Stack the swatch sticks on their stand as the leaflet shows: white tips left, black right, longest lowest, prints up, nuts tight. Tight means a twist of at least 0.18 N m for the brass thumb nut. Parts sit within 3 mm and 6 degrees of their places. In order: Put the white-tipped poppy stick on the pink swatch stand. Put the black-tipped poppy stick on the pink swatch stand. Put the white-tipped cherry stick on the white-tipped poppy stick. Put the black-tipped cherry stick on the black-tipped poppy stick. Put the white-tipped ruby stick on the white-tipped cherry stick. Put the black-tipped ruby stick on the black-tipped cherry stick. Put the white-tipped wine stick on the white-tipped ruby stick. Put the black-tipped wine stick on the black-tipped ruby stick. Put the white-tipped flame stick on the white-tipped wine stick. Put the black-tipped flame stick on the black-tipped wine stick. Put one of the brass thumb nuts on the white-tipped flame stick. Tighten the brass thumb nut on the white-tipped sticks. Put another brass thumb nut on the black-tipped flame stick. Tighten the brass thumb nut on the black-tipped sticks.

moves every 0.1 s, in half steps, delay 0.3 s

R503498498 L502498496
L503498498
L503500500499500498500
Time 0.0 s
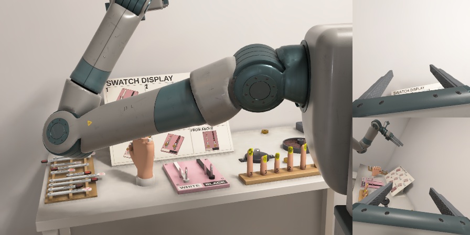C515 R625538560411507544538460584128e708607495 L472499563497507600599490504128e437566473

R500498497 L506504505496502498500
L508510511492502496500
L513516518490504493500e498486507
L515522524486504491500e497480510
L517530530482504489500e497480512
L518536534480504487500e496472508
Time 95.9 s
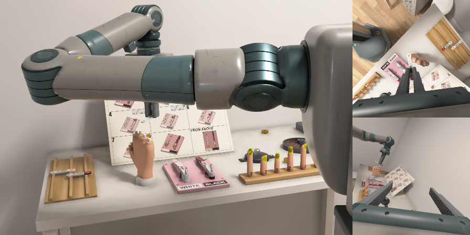C515 R625538560411507544538460584128e707607495 L482575534500600501407500536011e431535471

L606590519502452499500
L590604513500452497500
L563606508500456497500
L541598505502464499500
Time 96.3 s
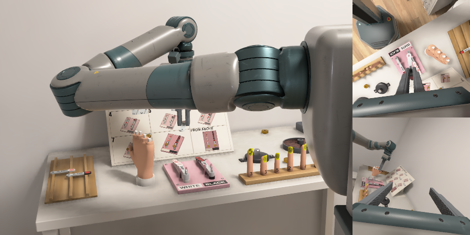C515 R625538560411507544538460584128e707608496 L503584539499600501400499508011e439546492

L521576502502476499500
L509554498
L503528498
L502512499500498500500
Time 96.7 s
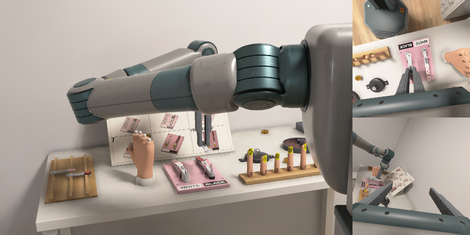C515 R625538560411507544538460584128e707607495 L515602541499600500402499483011e445554500

hold
hold
hold
L501502494
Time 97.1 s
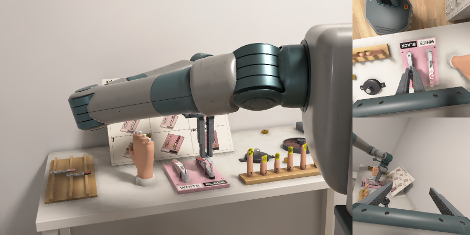C515 R625538560411507544538460584128e707607495 L516609542500600501403500477011e445557499

L501506494
L501508494
L500506497
L500506497
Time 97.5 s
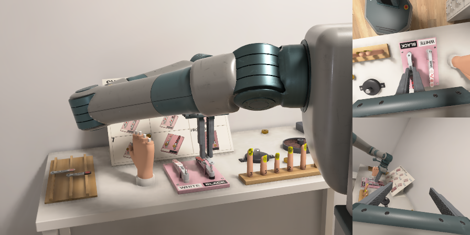C515 R625538560411507544538460584128e707607495 L516609541499600500403500477011e445558499

L500506500
L502510499
L502514499
L500516497
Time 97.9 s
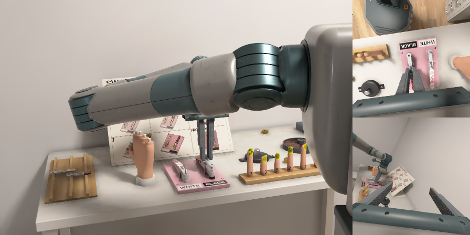C515 R625538560411507544538460584128e707607495 L516611541499600500403500477011e445558499

L500518497
L500514497
L502510499
L502504499
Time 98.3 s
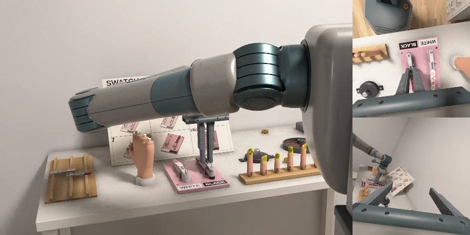C515 R625538560411507544538460584128e707607495 L516613541499600500403500477011e445559498

hold
hold
hold
L500498497501500502513
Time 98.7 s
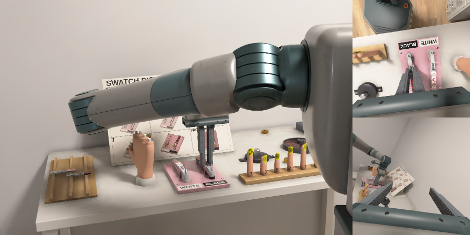C515 R625538560411507544538460584128e707607495 L516615541499600500403500477011e445560498

hold
hold
hold
L498486501
L495466504500504500500
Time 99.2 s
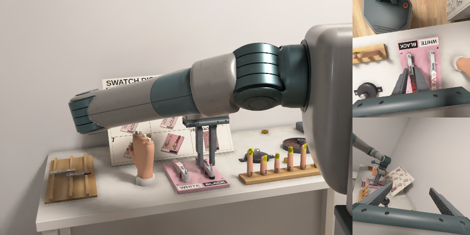C515 R625538560411507544538460584128e707607495 L516615541499600501403499477024e445560498

L476450515502514499500
L445442530500528500500
L417444542500538500500
L396446547500546500500
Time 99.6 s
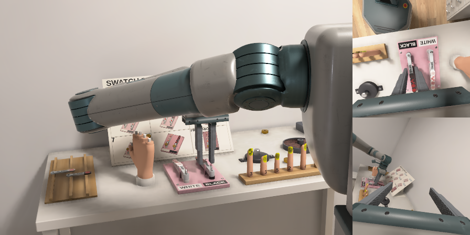C515 R625538560411507544538460584128e707607495 L516613542499600501402499478024e445559498

L385448546500548500500
L381450541500550500500
L377450536500550500500
L375454530500550500500
